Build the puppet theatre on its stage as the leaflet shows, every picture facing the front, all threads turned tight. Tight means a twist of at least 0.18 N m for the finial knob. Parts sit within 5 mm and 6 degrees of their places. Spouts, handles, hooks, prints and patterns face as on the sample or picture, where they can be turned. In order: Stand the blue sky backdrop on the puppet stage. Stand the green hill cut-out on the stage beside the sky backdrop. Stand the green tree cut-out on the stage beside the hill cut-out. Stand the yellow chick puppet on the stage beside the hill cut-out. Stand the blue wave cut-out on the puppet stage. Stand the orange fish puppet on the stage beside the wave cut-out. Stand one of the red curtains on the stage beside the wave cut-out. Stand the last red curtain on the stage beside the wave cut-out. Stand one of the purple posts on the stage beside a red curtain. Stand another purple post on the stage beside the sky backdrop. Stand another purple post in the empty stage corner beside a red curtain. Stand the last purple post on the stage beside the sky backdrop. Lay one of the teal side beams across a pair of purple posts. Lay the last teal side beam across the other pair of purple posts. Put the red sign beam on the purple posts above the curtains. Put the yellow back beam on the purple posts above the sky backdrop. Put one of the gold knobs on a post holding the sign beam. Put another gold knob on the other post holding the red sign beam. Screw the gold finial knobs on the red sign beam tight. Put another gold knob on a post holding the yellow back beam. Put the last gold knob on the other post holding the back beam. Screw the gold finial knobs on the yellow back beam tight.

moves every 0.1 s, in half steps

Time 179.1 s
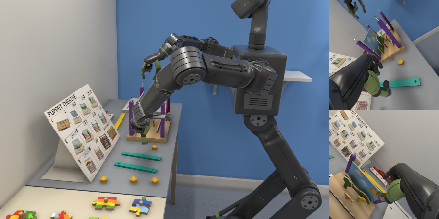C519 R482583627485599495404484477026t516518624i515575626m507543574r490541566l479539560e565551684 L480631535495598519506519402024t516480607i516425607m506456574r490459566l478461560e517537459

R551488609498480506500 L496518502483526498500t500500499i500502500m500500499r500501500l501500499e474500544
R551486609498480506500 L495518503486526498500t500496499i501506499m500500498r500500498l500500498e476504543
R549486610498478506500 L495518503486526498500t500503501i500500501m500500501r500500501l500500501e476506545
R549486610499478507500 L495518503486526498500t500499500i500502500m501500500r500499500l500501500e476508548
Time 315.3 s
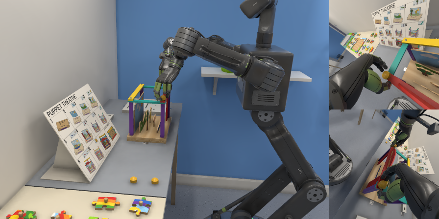C519 R507596645500600500495500400037t515521624i523573625m506573625r490540566l478539559e576548696 L499596577499600500555501583038t515479624i524427626m506427625r490459565l479461560e520527523

R503498497501404501500 L501494499500404500500e496534553
R503498497500416500500 L501498499500418500500
R501498496500442500500 L501502496500444500500
R503496497500474500500 L503498497501476501500
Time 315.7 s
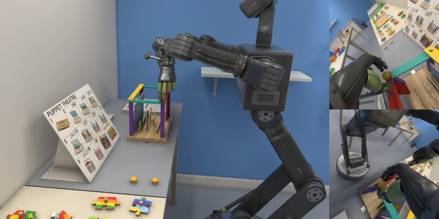C519 R506596644500600500546500411037t515521624i523573625m506573625r490540566l478539559e562548689 L498596576499600499506501600038t515479624i524427626m506427625r490459565l479461560e519533531

hold
hold
hold
hold
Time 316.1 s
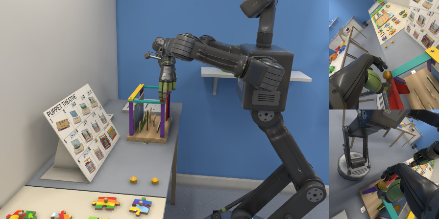C519 R507596644500600500547500412037t515521624i523573625m506573625r490540566l478539559e561548689 L499595577499600500505500600038t515479624i524427626m506427625r490459565l479461560e519534531

hold
R500498497 L500500494
hold
hold
Ri500499500 Li500502500m500501500
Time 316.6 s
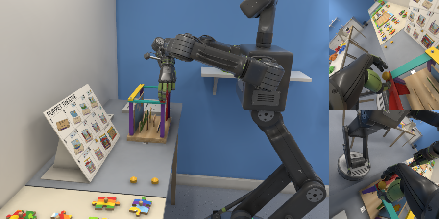C519 R506596644500600500547500412037t515521624i523573625m506573625r490540566l478539559e561548689 L498596576499600500505500600038t515479624i524427626m506427625r490459565l479461560e519534531

Rt500510500i500490500m500490500 Lt500490500i500506500m500510500
R501498499t501504500i500498500m500498500r500500499 L503498500m500505500
Rt500503500i500497500m500497500r500501500 Lt500496500i500506500m500505500
Rt500503500i500496500m500495500 Lt500497500i500505500m500504500
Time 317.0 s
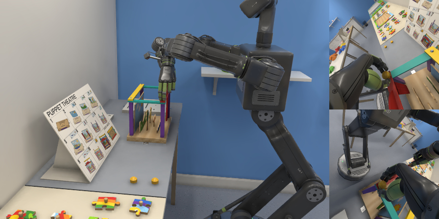C519 R506596644500600500547500412027t515526624i524568625m506569625r490540566l478539559e561548689 L498596577499600500505500600023t515472624i524434626m506434626r490459565l479461560e519534531

Ri500495500m500496500 Li499502499m500503499l500500499
R503498497501504501500t500504500i500496500m500495500 L503498497500504500500t501491498i499504499m500505498r500500498l500500498
R503498497501524501500t500503499i500498499m500499499 L503500497500524500500t501485496i499506498m500507497r500500497l501500497
R501498499500550500500t501509497i499496498m500496498r500500497l501500498 L503500497500548500500t501484495
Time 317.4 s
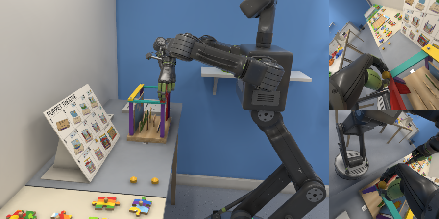C519 R506596644500600501535501406021t514528624i524564625m506565625r490541566l478539559e563548690 L498596577499600500518500598019t516470624i524436625m507436625r490459563l479461558e519533531

R503498497500576500500t502516495i499493498m500493497e557500532 L503498497500574500500t501484495i499508498m499509497r500500497l501500497e508460475
R503498497500594500500i499493498r500500497l501500497 L504500496500594500500t500488496i499506498m499508497r500500497e512448460
R504498498500602500500i499492498m500493498r500500497 L505500494500602500500t499491498i499505499m500506498l500500498
R503498497500602500500r500500497l500500498 L504500496500602500500t499489497i499506499m500507498r500500497l500500498
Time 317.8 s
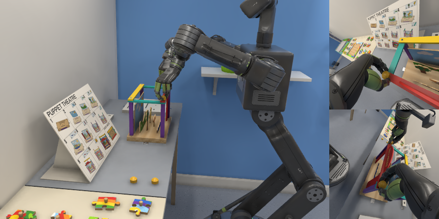C519 R507596645500600501465501406019t514530624i524563625m506564625r490541562l479540556e578548697 L499596576499600500578500563019t516470624i524436625m506436625r490460560l479461555e521525521

R501498496499594501500r500500497l500500498 L501498496500594500500t499486496i499506498l500500498
R501498496499586501500t503515496m500493497r500500497l500500498 L501500496500586500500t499484495i499507498m500508497r500499497l500499498
R501498496500584500500e527492505 L503500497500582500500l500499498
R501498496500582500500r500501497l500501498 L503500497500580500500
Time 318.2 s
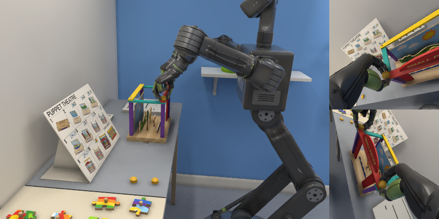C519 R506596644500600501415500447018t515530624i524563625m506564625r490540559l479540554e588548700 L499596576500600500600500501019t515470624i524437625m506436625r490459557l478460552e521525504

R501498499500580500500 L501500496500580500500r500499499l500499499
R501498499500582500500 L501500496500582500500
R501498499500586500500r499501499l500501498 L501500499500584500500e514524430
R500498497500584500500 L500500497501582499500i499506498r499499499l500499499
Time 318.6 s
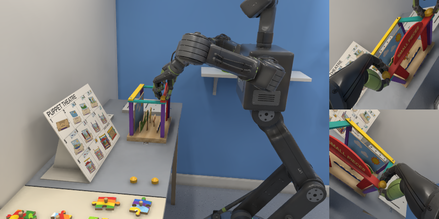C519 R507596644500600500400500507018t515530624i524563625m506564625r490542557l478541552e585546699 L500596576500600500581500441019t515470624i524437625m506436625r490458556l478459552e523529488

R499498499500578500500 L500500497501576499500
R500498500500574500500r500501499 L500500497500572500500e507518471
R501498499500574500500 L500500497500570500500
R501498499501570499500 L501498499500570500500
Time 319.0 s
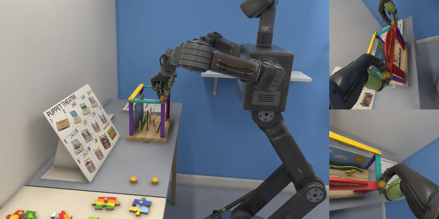C519 R506596644499600500419499559018t515530624i524563625m506564625r490543556l478541551e572543694 L499596576501600500539500408019t515470624i524437625m506436625r490457556l478458551e525534481

R501498499501570499500e434476460 L501498499500570500500e486570495
R503498497500576500500 L501498499500576500500e478598510
R501498496500586500500e434462445 L501500496500586500500e475594531
R501498496500594497500e439438433 L501500496500596500500
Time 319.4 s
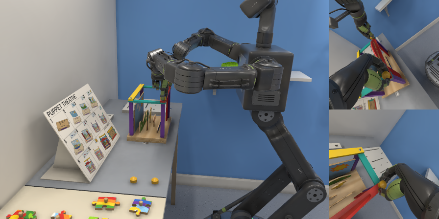C519 R506596644500600500468500595018t515530624i524563625m506564624r490543556l478541551e558537684 L499596576501600499479500402019t515470624i524437625m506436625r490457556l478458551e521551483

R501498499501600499500e449426425 L501500499500602500500
R501498501500598500500e460438430 L501500501501598501500
R501498501499588501500e471466448 L503498500500588503500
R503498500500566500500 L503498500499566501500
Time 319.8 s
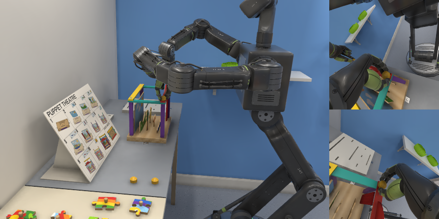C519 R506596644499600501536500593018t515530624i524563625m506564625r490543556l478541551e549524670 L499596576501600499421500438019t515470624i524437625m506436625r490457556l478458551e516556499

R504496498500532500500 L503498500499534501500
hold
hold
Lt498485495
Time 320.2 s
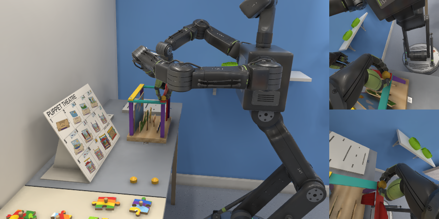C519 R506596644500600500543500590018t515530624i524563625m506564625r490543556l478541551e548525669 L499596576500600499416500446019t515470624i524437625m506436625r490457556l478458551e515556504

R501498499
hold
R503498500 L503498500
hold
hold
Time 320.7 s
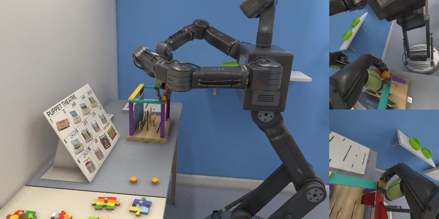C519 R506596644500600500543500590018t515530624i524563625m506564625r490543556l478541551e548525669 L499596576500600499416500445019t514470624i524437625m506436625r490457556l478458551e515555504

hold
R504496498500496500500t502508498i499496499m500496499 L503498497500496500500t500491498i500503500m500505499
R504496498500492500500t500501500i500499500m500499500 L501496499500492500500t500499500i500501500m500501500
R503496500500490500500t500498500i500502500m500502500 L501496499500490500500t500502500i500498500m500498500
